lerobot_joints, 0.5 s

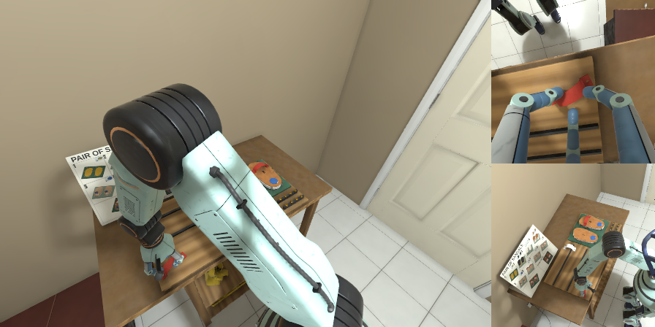R joints -9 28 118 -3 26 -18, 405 67 58, 0 0 -100, 87 49 -1, 36, tips 0 -26 147, 23 13 147, -23 13 146. Torso joints 278. Base. Camera 23 142 737, 46 -61 -65, -80 -60 0
{"j1.pos": -9.1, "j2.pos": 28.4, "j3.pos": 118.1, "j4.pos": -3.2, "j5.pos": 26.2, "j6.pos": -17.5, "grip.pos": 26, "thumb_x.pos": 0.0, "thumb_y.pos": -26.3, "thumb_z.pos": 146.6, "index_x.pos": 22.8, "index_y.pos": 12.8, "index_z.pos": 146.9, "middle_x.pos": -22.7, "middle_y.pos": 13.0, "middle_z.pos": 146.4, "t1.pos": 278.0, "forward.pos": 0.0, "left.pos": 0.0, "turn_left.pos": 0.0}

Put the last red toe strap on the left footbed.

{"j1.pos": -9.0, "j2.pos": 30.4, "j3.pos": 117.9, "j4.pos": -3.4, "j5.pos": 24.3, "j6.pos": -17.2, "grip.pos": 23, "thumb_x.pos": 0.0, "thumb_y.pos": -22.7, "thumb_z.pos": 147.3, "index_x.pos": 23.1, "index_y.pos": 12.9, "index_z.pos": 147.0, "middle_x.pos": -20.3, "middle_y.pos": 11.6, "middle_z.pos": 147.2, "t1.pos": 278.0, "forward.pos": 0.0, "left.pos": 0.1, "turn_left.pos": 0.0}
